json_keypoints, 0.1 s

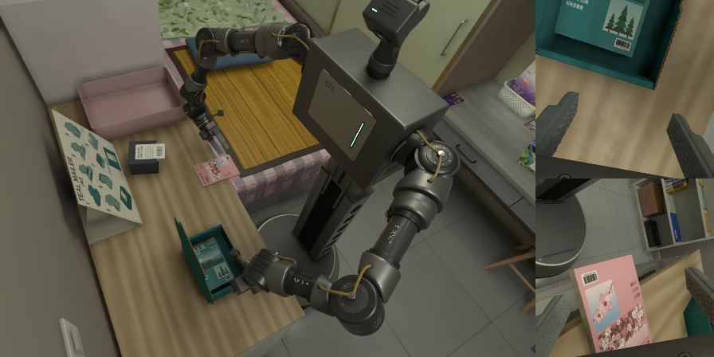R 246 -400 58, -19 86 -48, 4 49 87, 108. L 486 155 136, 0 -21 -98, -100 0 1, 84. Base. Camera 750 399 1227, -41 -40 -82, -82 56 14
{"right": {"points": [268.7, -503.4, 115.6, 243.2, -432.0, 2.6, 248.5, -368.9, 114.2]}, "left": {"points": [486.7, 179.2, 253.8, 434.3, 154.4, 136.6, 537.9, 154.7, 136.1]}, "base": [0.0, 0.0, 0.000]}

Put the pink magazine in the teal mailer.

{"right": {"points": [268.1, -491.5, 99.3, 243.2, -415.6, -10.9, 247.9, -356.9, 103.2]}, "left": {"points": [487.2, 179.3, 253.4, 434.8, 154.5, 136.3, 538.4, 154.8, 135.7]}, "base": [-0.2, 0.0, 0.000]}
